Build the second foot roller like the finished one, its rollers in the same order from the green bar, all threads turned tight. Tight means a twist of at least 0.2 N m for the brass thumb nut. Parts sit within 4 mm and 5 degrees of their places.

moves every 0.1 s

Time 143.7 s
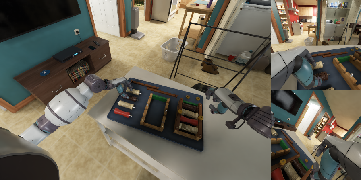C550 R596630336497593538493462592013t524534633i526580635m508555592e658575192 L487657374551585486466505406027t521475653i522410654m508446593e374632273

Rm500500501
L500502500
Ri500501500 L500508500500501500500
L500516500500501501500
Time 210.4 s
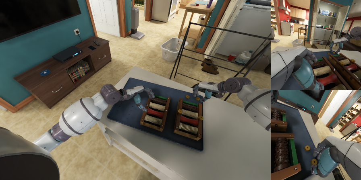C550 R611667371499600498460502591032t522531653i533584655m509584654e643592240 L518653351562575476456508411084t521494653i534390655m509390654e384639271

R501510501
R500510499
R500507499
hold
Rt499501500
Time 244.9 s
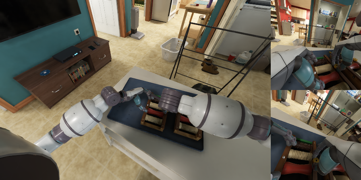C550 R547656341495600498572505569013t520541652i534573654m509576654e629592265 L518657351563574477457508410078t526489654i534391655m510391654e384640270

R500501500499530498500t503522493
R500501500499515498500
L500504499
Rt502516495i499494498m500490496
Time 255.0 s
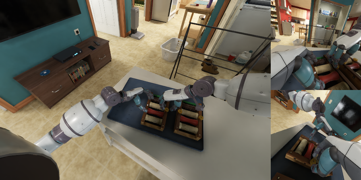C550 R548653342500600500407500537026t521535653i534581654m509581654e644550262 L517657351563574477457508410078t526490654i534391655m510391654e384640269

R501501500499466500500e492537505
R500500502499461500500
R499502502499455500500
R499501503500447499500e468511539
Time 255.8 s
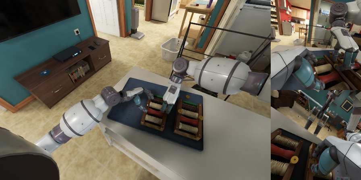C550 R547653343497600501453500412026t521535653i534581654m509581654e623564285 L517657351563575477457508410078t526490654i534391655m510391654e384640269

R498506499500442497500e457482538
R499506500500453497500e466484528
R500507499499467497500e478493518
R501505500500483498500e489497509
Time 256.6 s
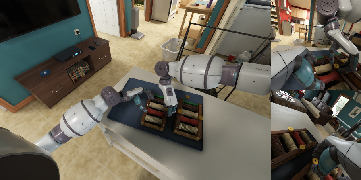C550 R547656342500600500513500401026t521535653i534581654m509581654e609558297 L517657352563575477457508410078t526490654i534391655m510391654e384640270

hold
Rt500503500i500496500m500497500
R500502500500500499500t500504500
R500502500500501499500i500495500m500496500
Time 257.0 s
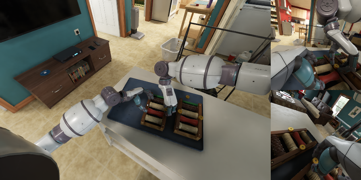C550 R547656342501600500513500401020t521537653i534578654m509578654e609559297 L517657352563575477457508410078t526490654i534391655m510391654e384640270

R499501500500503500500t500503500i500495500m500496500
R500500501500510500500t500498500i499500500
R500501502500519500500t501510498i499495499m500497499
R501501502500535500500t503524492i498489496m499491496e519508485
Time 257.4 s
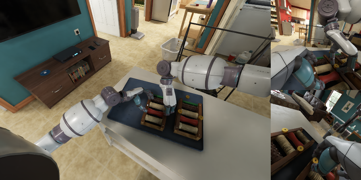C550 R546656343501600500493500400017t521539653i534577655m509576654e610560296 L517657352563575477457508410078t526490654i534391655m510391654e384640270

R502501502501550500500t504536486i497482493m499485492e531508475
R502501501501559501500t505532487i497482493e540508466
R502500500501562502500i496481493m500485494
R502500500501562502500m500486494e546503454
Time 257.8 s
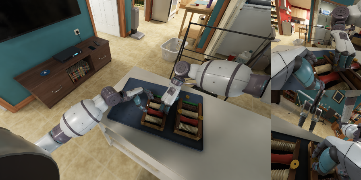C550 R547656343502600499421501438012t519542652i534575654m509574653e624563283 L517657352563575477457508410078t526490654i534391655m510391654e384640270

R502500500501561501500t506529489i496483494m499487495
R501500500502556501500t506527490i497485495m499488495e538492457
R501500499502550502500t505525491i497486495m499489495
R500500500502543502500t505523492m500490496e523482473
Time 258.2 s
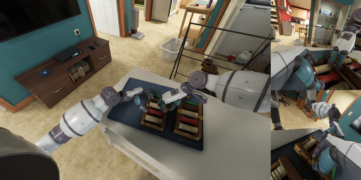C550 R547656342501600499401502511013t520542652i534576654m508574653e639560267 L517657352563574477457508410078t526490654i534391655m510391654e384640270

R500500500502536501500t505521493m500491497
R499500500502531500500t505520494i497487496m500492497
R499500500501527501500t504519494
R500500500501525501500i497488496m500493497e505492493
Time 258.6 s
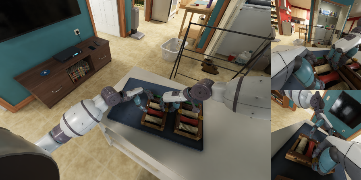C550 R548656342501600499414501552013t520541653i534575654m508574653e644552262 L518657352563574477457508410078t526490654i534391655m510391654e384640270

R500500499500524500500t504519494m500494497
R499500499500524500500t504518494i498489496
R499501499500526500500
R500501499501529500500
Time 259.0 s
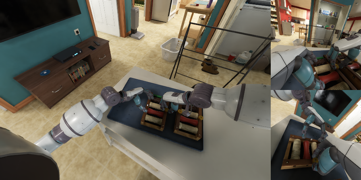C550 R547657342501600499438502579013t520541652i534575654m509574653e646556257 L517657352563574477457508410078t526490654i534391655m510391654e384640269

R500500499501534500500t505520494m500493497
R499500499501540500500t505520493i497488496m500492497e496542489
R499501499501545500500t505521493i497487496
R499501500501551499500e480541512
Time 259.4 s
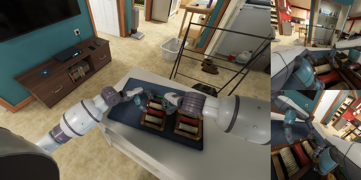C550 R547657341499600499492501600013t520541652i534576655m509574654e645573253 L517657352563575477457508410078t526490654i534391655m510391654e384640270

R498501500500556499500
R498501501500560499500t505520493e461542534
R498501501500560498500
R499501501500551497500t505519494i497488496e456534532
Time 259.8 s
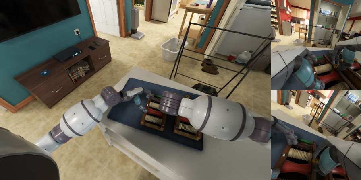C550 R547656341499600500568501573013t519541652i534574654m509575654e631590263 L517657351563575477457508410078t526490654i534391655m510391654e384640270

R500501501499539498500
R500501501499522498500
Rt507519494i498490496m500493497
Rt507518494
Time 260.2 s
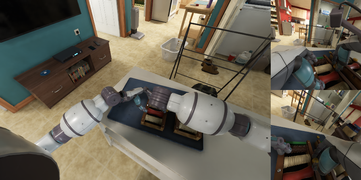C550 R547657342500600500585500553013t520541652i534574654m509575654e622598269 L518657352563575477457508410078t526490654i534391655m510391654e384640270

R501500500
Rt505514496i498493498m500495498
R501500500500499500500t501505499i499497499m500498499
R501500500500498500500t499500500i499500500m500501500
R501500500499496500500t500499500i500501500
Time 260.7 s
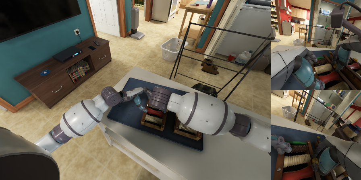C550 R547657342501600500584499554015t520539653i534575655m509575654e622597269 L518657352563574477457508410078t526490654i534391655m510391654e384640270

R500500500499494500500m500501500
R500500500500492500500t500500499i500501500m500501500
R500500500500491500500t500498500i500503500m500503500e508492498
R500498500500492500500t500497500i500504500m500504500
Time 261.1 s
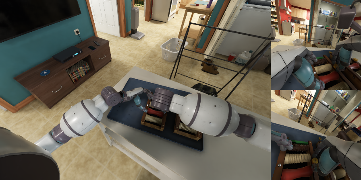C550 R547657342501600500578499563019t520538653i534578655m509577654e625595268 L517657352563574477457508410078t526490654i534391655m510391654e384640270

R500496501500491500500t500497500m500504500
R500494501499475500500e522479488
R501494500499456500500t501499500e536466477
R502494499499446501500i499500500e542460468
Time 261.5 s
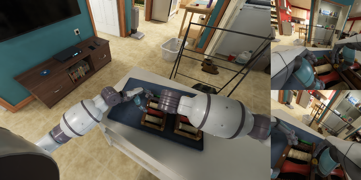C550 R547654342502600499551500586026t520535653i534581655m509581654e633586264 L518657351563574477457508410078t526490654i534391655m510391654e385640269

R502496499499444501500e539461466
R502497501500446502500e531462471
R501499501500450502500
R501500501499455502500
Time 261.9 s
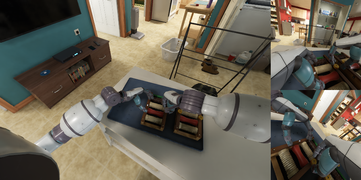C550 R547654342503600499477502597026t521534653i534581655m509581654e645571254 L517657352563574477457508410078t526490654i534391655m510391654e384640270

R501499502499459502500e508461503
R501499503499464502500
R501499503499469502500
R500500502499473502500
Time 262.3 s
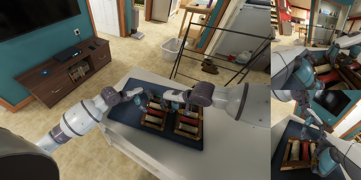C550 R547653342502600500431502572026t521534653i533581655m509581654e647556257 L517657352563575477457508410078t526490654i534391655m510391654e384640269

R500500502499476501500
R501500502499477500500
R501500502499476500500
R500501502499472501500e494524504
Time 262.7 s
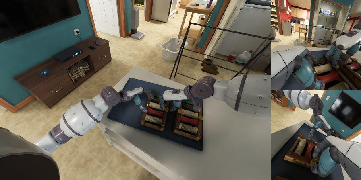C550 R548653343502600500410502545026t521535653i533581655m509581654e644552261 L517657352563575477457508410078t526490654i534391655m510391654e384640270

R500501501499468501500
R500503500499462500500
R499504502499456500500
R498507502498456500500
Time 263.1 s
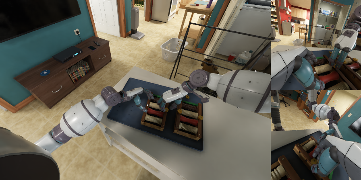C550 R547654343501600500400501493026t521535653i533581655m509581654e639563267 L517657352562575477457508410078t526490654i534391655m510391654e384640270

R498508501499462499500e474510530
R499507500499475499500e481503522
R500503501499489499500
hold
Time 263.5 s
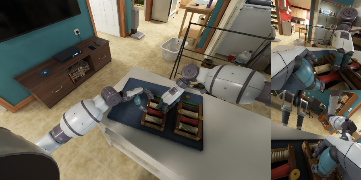C550 R547656343500600499410500456026t521535653i533581655m509581654e632566275 L518657352563574477457508410078t526490654i534391655m510391654e385640269

hold
Rt501499501i500499500
R500502500t501503501i500496500m500497501
Rt500506500i500495500m500496500
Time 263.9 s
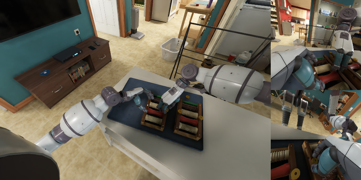C550 R547657343501600499410500456024t521535654i534579655m509580655e631566275 L518657352563575477457508410078t526490654i534391655m510391654e384640270

R501502500500501500500t500506500i500494500m500495500
R501501500500503500500t500506500i500500499m500495500
R501502500500503500500t500499500i500501499m500495500
R501502500500503500500t501506498i499494498m500498499
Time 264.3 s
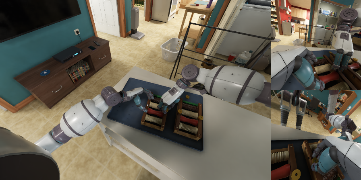C550 R547657343501600499409500459018t521538654i534579654m509575655e632567275 L518657352563574477457508410078t526490654i534391655m510391654e384640270

Rt502519494i498487497m499493496
Rt504531489i498482495m499488494
Rt505536486i497480494m499485493
R500501501
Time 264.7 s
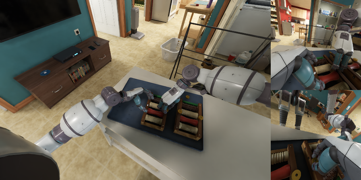C550 R547657343500600499408500460013t520541653i534576655m509573653e632567274 L518657352563574477457508410078t526490654i534391655m510391654e384640270

R500501500500501499500t505535485i496481493
R500501500500509499500t505534486
R500501501500518499500t505532487i497482494m499487494
R500502501501524500500t506531488i497484494m499488494e515496483
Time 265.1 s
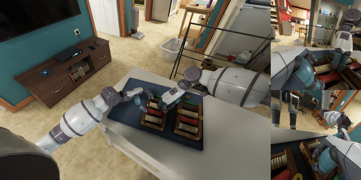C550 R547657343501600498403501476013t518541653i535575655m509574654e634567272 L518657352563574477457508410078t526490654i534391655m510391654e384640270

R501502500501525500500t508529489i497485495
R501502500501524500500t509528490m500489495
R500502500501524500500t510526491m500490496e514493484
R500502500501525500500t511525491i497487495m500491496
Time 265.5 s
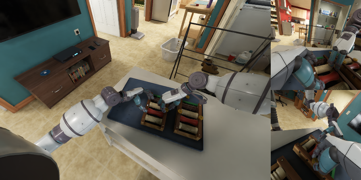C550 R547657342501600498401501510011t514542652i535574654m509573653e640564265 L517657351563574477457508410078t526490654i534391655m510391654e384640269

R500502500501525500500t513525491
R500502500501524500500t514524492m500492497e509485490
R500501500501523500500i496486495
R499501499501515500500t513526491i496485495
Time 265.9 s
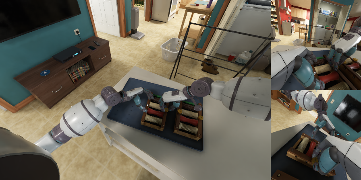C550 R547657343501600498409501542011t516542652i535575655m509572653e644558261 L517657352563575477457508410078t526490654i534391655m510391654e384640270

hold
Rt514526491
hold
Rt511519494i497488496m499494497
R499501500500499499500t504506499i499496499m500498499
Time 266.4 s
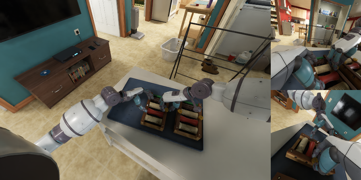C550 R547657342500600499410501543011t516542652i535576655m509572653e644557260 L517657352563575477457508410079t526490654i534391655m510391654e384640270

R499501500500498500500t499500500i500501500m500501500
R499501501500496500500t500499500
R500501501500494500500i500501500m500501500
R500501500500493500500t501500500i500501500m500502500
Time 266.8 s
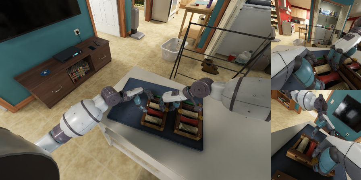C550 R547657343501600499408501538015t515539653i535577655m509573653e644558261 L517657352563575477457508410079t526490654i534391655m510391654e384640270

R500500500500493500500t501498500i500503500m500504500
R500498500t503495500i499506500m500508501
R500495500t505494500i499504500m500508501
R500494500500488501500t505496500i499501499e497514500
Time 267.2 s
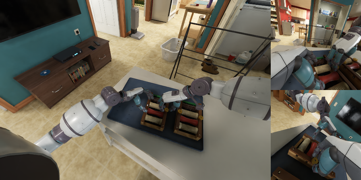C550 R547656342501600499405501532025t518536653i534582655m509580654e643559261 L517657351563575477457508410079t526490654i534391655m510391654e384640270

R500495501499473501500t503499501i500499500m500502501e491523507
R500502501499467501500i500499500e485521516
R499505502500470500500t501501500m500499500
R499506501500481500500
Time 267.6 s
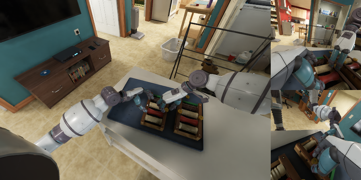C550 R547655342500600499400500493027t521534653i534581655m509582655e639567265 L517657351562575477457508410079t526490654i534391655m510391654e384640269

hold
hold
hold
hold
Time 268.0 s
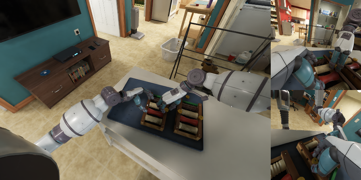C550 R547656342499600499401499487026t521535653i534581655m509581654e638568267 L517657352563575477457508410079t526490654i534391655m510391654e384640270

hold
R499501500499500499500t500502500i500496500m500497500
R500502500t500505500i500494500m500494500
R500503500500501499500t500509500i500494500m500496500
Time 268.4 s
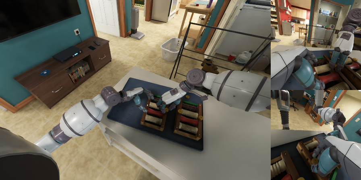C550 R547656342500600498401500487022t521537653i534578655m509579654e637568267 L517657352563575477457508410079t526490654i534391655m510391654e384640270

R500502500500503500500t500504500i500499499m500495500
R501502500500503500500t500498500i499499499m500495500
R500502500500502500500
Rt502514496i499492498m500496498
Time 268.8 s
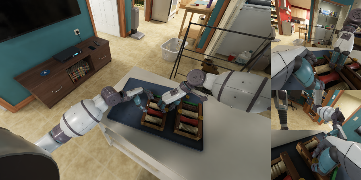C550 R547657342500600498400500490019t521537653i534577654m509574655e638568267 L517657352563575477457508410079t526490654i534391655m510391654e384640270

Rt503528491i498486496m499491495
Rt504538486i497481494m499486492
Rt504532488i497483495m499488494
R500502501500502500500t505534486i497482493m500487493
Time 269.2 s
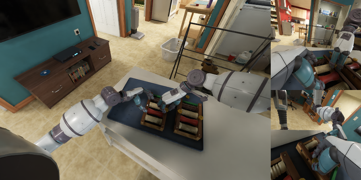C550 R547657342500600498400500490013t521541653i534575655m508573654e638568267 L517657352563575477457508410079t526490654i534391655m510391654e384640270

R500502501500508500500t505534486i497482493
R500502500501515500500
R500502500501518499500t505533487i496483494e510492489
R500502500501519499500
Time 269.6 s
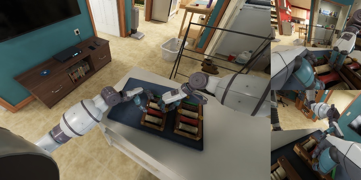C550 R547657342500600498400500507013t518541653i534574654m510575654e640566264 L517657352563575477457508410079t526490654i534391655m510391654e384640270

R500502501500520500500t508531488i497485495
R501502501500520500500
R501502501501520500500t511530489i497486495m498486494e507488493
R501501501501519500500t512529490
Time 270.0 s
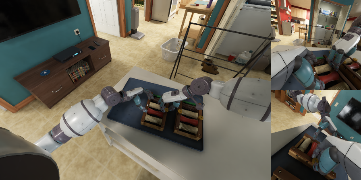C550 R547657342501600498406501534012t515542652i535574654m509573653e644563260 L517657351563574477457508410079t526490654i534391655m510391654e384640270

R500501500500512500500t513528490m499489495
Rt513527490i497484494m499491496
Rm500492496
Rt514526491
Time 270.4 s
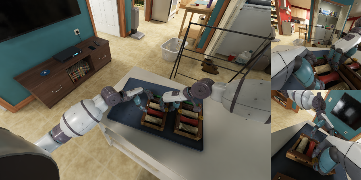C550 R547657342501600498410501544011t516542652i535575655m508571652e644561259 L517657351563575477457508410079t526490654i534391655m510391654e384640270

R499501500500502500500
R499501499500506500500
R499501499500511500500t515525491m499493497
R499501499500514500500
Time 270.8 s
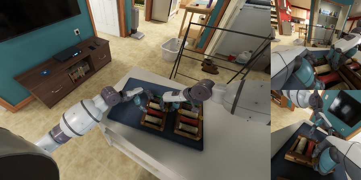C550 R547657342501600498415501552011t516542652i535575655m509572652e645560258 L517657351563575477457508410079t526491654i534391655m510391654e384640270

R499500500501515500500e503496496
R499500500501510500500t516525491i495484494
hold
hold
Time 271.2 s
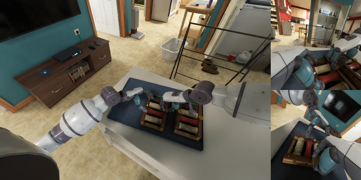C550 R547657342500600499421501561011t516542652i534576655m508571652e646559257 L517657351562575477457508410079t526490654i534391655m510391654e384640270

R499500500500507500500t517526490i496483493
R499500500500512500500
R499500500500515500500t518527490i496482493m500494498
R499500500500515500500
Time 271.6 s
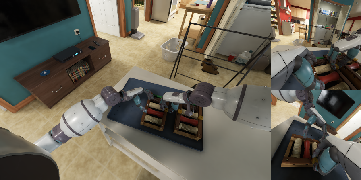C550 R547657342500600498431501573012t516542652i534576655m508571653e646561255 L517657351562575477457508410079t526491654i534391655m510392654e384640270

R499500500500510500500t519529489i496481493m500493497
hold
hold
R498500500500498500500t514522493i497486495m500495498
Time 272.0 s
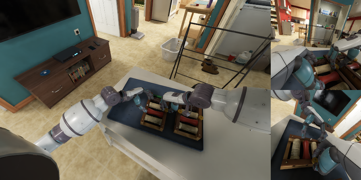C550 R547657342500600498435501576012t516542652i534576655m509572653e647563254 L517657351562575477457508410079t526491654i534391655m510392654e384640270

R498500500500495500500t505507498i499495498m500498499
R498500500500490500500t500499500i500501500m500501500e498487508
R499500500500485500500
R499499501500486501500t501499500i500501500m500501500 L500500499
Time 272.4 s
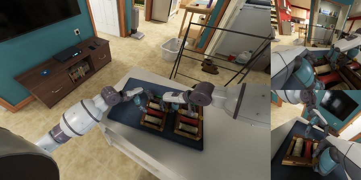C550 R547657342500600499423501564015t515539652i534578655m509573653e646559257 L517657351562575477457508410079t525491654i534391655m510392654e384640270

R499498501500491501500i500501500m500502500 L500495499
R500498500500496500500t501498500i500503500m500504500
Rt502494500i500506500m500509501 L501496500t498502500i500499500m500499501
Rt504492500m500509501
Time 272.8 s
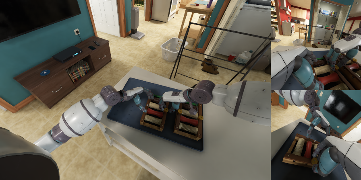C550 R547656342500600499419500559024t517535653i534582655m509579653e646557258 L517655351562575477457508410082t522493654i534390655m509390655e384640270

Rt504495501 L500500500m500499500
hold
hold
R500501499t501501500i499500500 L500501500
R500501498
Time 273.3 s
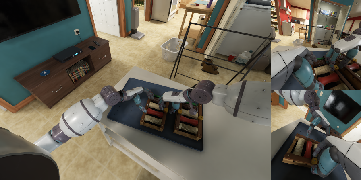C550 R547656342500600499419501559031t520532653i534584655m509583654e646557258 L517655351562575477457508410083t521494654i534390655m509390654e384640270

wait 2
R500501500
hold
R501495500t500496500i500503500m500504501 L501495500t500499499i500502499m500504500
R501483500t500493500i500507500m500508501 L503485500501501501500t500496499i500506499m500507500
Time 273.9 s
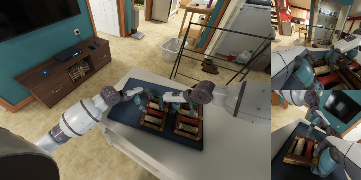C550 R547656341500600499419501559032t521532653i533584655m509584654e646557257 L518655351562575477457508410083t521494654i534391655m509390654e384640270

R508473499501504501500t500490500i500510500m500511500e509485488 L513477504503504503500t500493500i500509500m500510500
R521469497504511502500t501489500i500511500m500511500e517485471 L530478509505508506500t500490500i500510500m500511500
R535473495507517504500t501488500i500511500m500511500e523493453 L545484514508512509500t500489500i500511500m500511500
R545479493509521505500t500488500i500511500m500511500 L554492517510514511500t500490500i500511500m500511500
